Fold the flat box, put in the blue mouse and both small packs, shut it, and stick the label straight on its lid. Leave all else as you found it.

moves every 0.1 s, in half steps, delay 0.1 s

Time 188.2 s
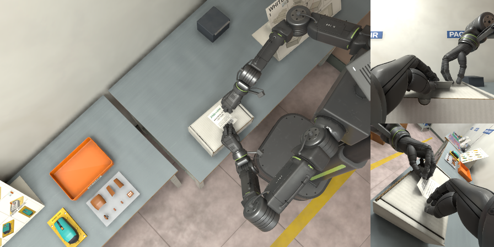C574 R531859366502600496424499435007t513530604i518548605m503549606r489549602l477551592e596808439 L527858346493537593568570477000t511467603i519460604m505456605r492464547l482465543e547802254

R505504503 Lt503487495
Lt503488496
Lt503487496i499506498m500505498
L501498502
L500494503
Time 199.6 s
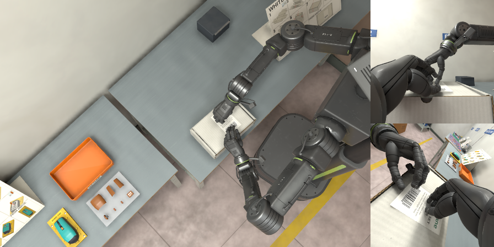C574 R521860355502600496424499435006t511529604i518548605m503548605r489549602l477551592e589811425 L531857342502536593566570472016t513475604i520446605m505447606r492467556l482467550e548800252

Rt501504499i500497499m500501501
Rt502509498i500495499m500499500 L502498496t500502500i500497500m500497499
R502514506t502510497i500495498 L516486472t500508500i500492500m500491499
R503510503t502510497m500498500 L527472445t500513500i500487500m500486500
R503506500499498498500 L508460424t500514500i500486500m500486500
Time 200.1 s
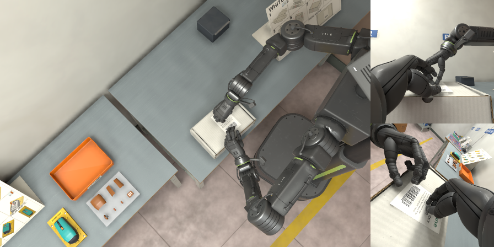C574 R521860355503600496424500435000t513534603i518544604m504547603r489549602l477551592e589811425 L532856339502536593566570471026t513480605i520441605m505441605r492467556l482467550e549799252

R506502498t501502499 L479456419t500510500e537438470
R517502486t501501500i499500500m500501501 L453454422e538444474
R530502473t500494503i500504502m500504503 L441454424
R537502463500500500500m500505503r500502501 L440456425
R530502471m500506503 L456468445
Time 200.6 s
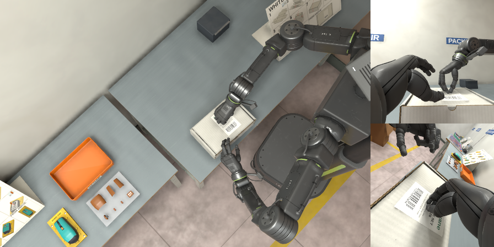C574 R524860352503600496425500434002t513532604i517547605m504546604r489549602l477551592e589811425 L524846321502536593566570471050t513492605i520430605m505430605r492467556l482467550e558784245

R519504482t500498500i500502500
Ri500501500m499505502r500500499 L494494492
hold
Rt501499500
R503498500500500500500
hold
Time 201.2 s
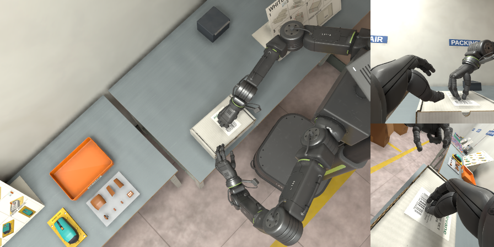C574 R526860349503600496425500434006t512530604i518549605m503548605r489549602l477551592e589811425 L521844317502536593566570471050t513492605i520430605m505430605r492467556l482467550e560782245

hold
Rm501503502
hold
L503498500
R517504483 L495492491
R535508464m500502501 L488484479
R540510460 L487482477
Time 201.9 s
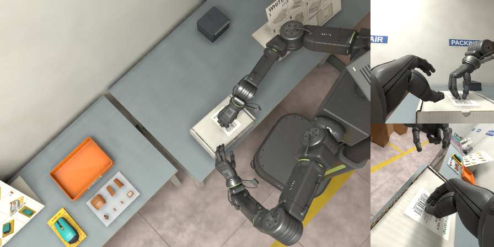C574 R526859349503600496425499434007t513530604i518549605m504550606r489549602l477551592e589811425 L521844317502536593566570472050t513492605i520430605m505430605r492467556l482467550e560782244

R530512473m500502501 L492488483
hold
R507510497
R506498498
R506480498t500498500i500501500m499506502r500501501l500502500
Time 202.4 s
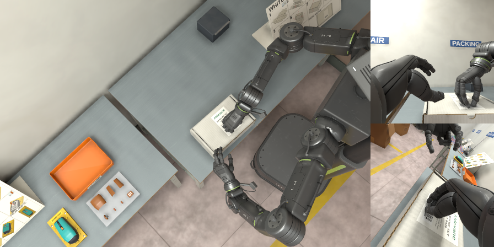C574 R531860344502600496425499434006t513530604i518549605m504548605r489549602l477551592e589812423 L519842314502536593566570471050t513492605i520430605m505430605r492467556l482467550e561780244

R515452509499498498500t500492501i500507500m499512502r500507501l500506500
R528426526t500487500i500513500m500515500r500512500l500509500
R553424550t500484500i500517500m500513499r500515500l500515500e520458566
R572436570500500500500t500484500i500516500m501512499l499516500
R585452583i500510500r500511500l500512500
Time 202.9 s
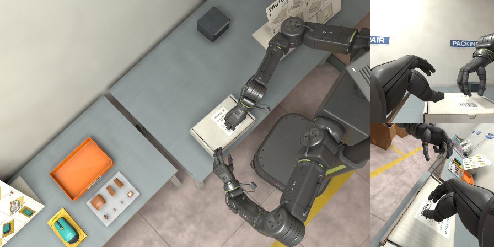C574 R534851347503600496425499434031t513519605i518561606m503563606r489561602l477561592e590808429 L519842314502536593566570472050t513492605i520430605m505430605r492467556l482467550e561780244

R591460588l500506499
R593462590t500498500m500501500r500504500
R591462588
R572470568
R543482540
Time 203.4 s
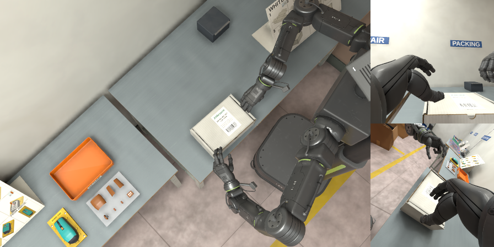C574 R552841366502600495425499434050t513508605i518571606m504571605r489571602l477573592e604803450 L519842314502536593566570472050t513492605i520430605m505430605r492467556l482467550e561780244

R518494516
hold
R503500500
hold
hold
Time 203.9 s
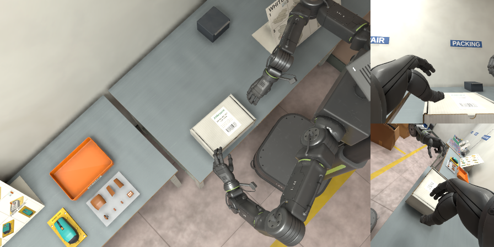C574 R557839371503600496425500434050t513508605i518571606m504570606r489571602l477573591e608802455 L519842314502536593566570472050t513492605i520430605m505430605r492467556l482467550e561781244

hold
R504498502 L506498501
hold
L506496501
hold
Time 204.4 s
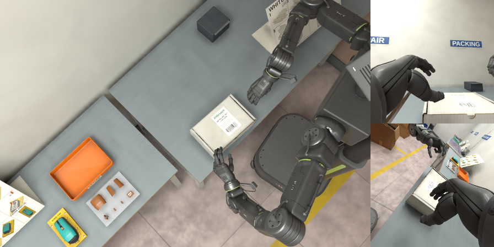C574 R558839371503600496425500434050t513508605i518571606m504570606r489571602l477573591e608802455 L519842314502536593566570472050t513492605i520430605m505430605r492467556l482467550e561780244

hold
hold
hold
hold
hold
